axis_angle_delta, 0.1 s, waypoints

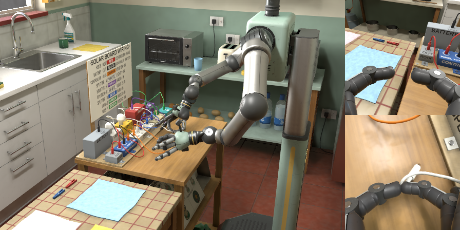R 501 71 36, 27 54 -80, 96 -24 16, 0, tips 0 -10 130, 23 89 140, 0 5 132, -23 77 145. L 426 458 158, 94 26 -21, 27 -96 -1, 20, tips 0 20 129, 23 -100 131, 0 -18 131, -23 -102 129. Base. Camera -212 1952 947, 33 -87 -37, -93 -36 1

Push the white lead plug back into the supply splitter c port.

right position: 0.0 0.0 0.0; rotation: 0.12 -0.09 -0.99 1.2; thumb: 0.0 0.9 -0.7; index: 0.0 0.0 0.0; middle: 0.0 -1.4 -0.9; ring: 0.0 0.0 -0.1
left position: 0.0 0.0 0.0; gripper: 2.0; thumb: 0.0 0.0 0.1; index: 0.0 -0.2 -0.2; middle: 0.0 0.0 0.0; ring: 0.0 0.0 0.0
base: 0.0 0.0 0.0
